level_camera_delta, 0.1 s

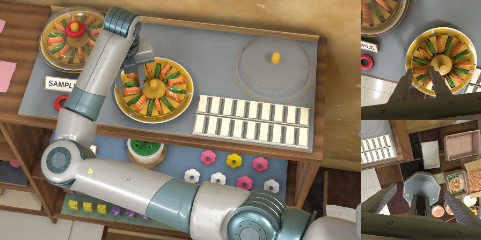R 427 1068 575, 0 100 0, 88 0 -47, 128. L -146 1305 882, -1 100 3, 97 0 25, 44. Base. Camera 2213, -1 86 51, 100 1 0

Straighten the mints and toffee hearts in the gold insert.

R500500501 L498500504488500497498 B500500500
